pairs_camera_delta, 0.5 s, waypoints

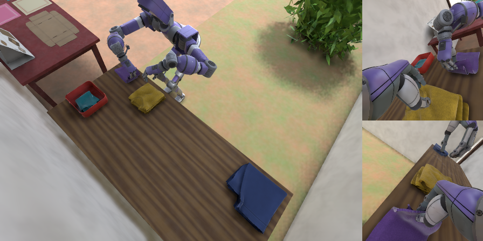R -364 -347 1405, -6 44 90, 70 66 -28, 1, tips 16 32 124, 21 48 125, 8 49 126, -13 47 122. L -211 -291 1254, -26 45 85, 96 2 29, 32, tips 15 -24 124, 21 -70 125, 4 -71 125, -12 -71 122. Base. Camera 1196, 6 -44 -89

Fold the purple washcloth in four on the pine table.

R: position x=-30 y=-37 z=+2 rotation rx=-0.8 ry=+0.9 rz=-0.5 grip=-1 thumb thumb_x=+4 thumb_y=+36 thumb_z=-16 index index_x=-3 index_y=-20 index_z=-10 middle middle_x=-3 middle_y=-10 middle_z=-6 ring ring_x=+0 ring_y=+1 ring_z=+0 | L: position x=+0 y=+0 z=+0 grip=-1 thumb thumb_x=+0 thumb_y=+1 thumb_z=+0 index index_x=+0 index_y=+0 index_z=+0 middle middle_x=+0 middle_y=+0 middle_z=+0 ring ring_x=+0 ring_y=+0 ring_z=+0 | base forward=+0 left=+0 turn_left=+0.0
